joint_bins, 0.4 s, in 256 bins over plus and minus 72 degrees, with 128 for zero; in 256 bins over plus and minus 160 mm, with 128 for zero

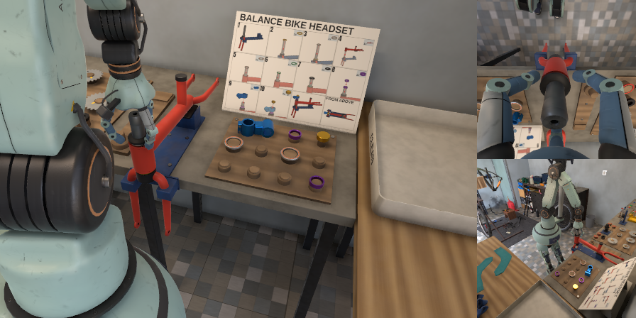R joints -24 7 138 -7 28 -39, 274 126 139, 1 0 -100, 37 93 0, 60, tips 0 -38 146, 33 19 146, -33 19 146. Torso joints 285. Base. Camera -195 -296 598, 70 28 -66, 40 -92 4

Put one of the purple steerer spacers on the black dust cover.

127 120 126 130 139 126 107 128 128 128 128 128 128 128 128 128 128 128 128 128
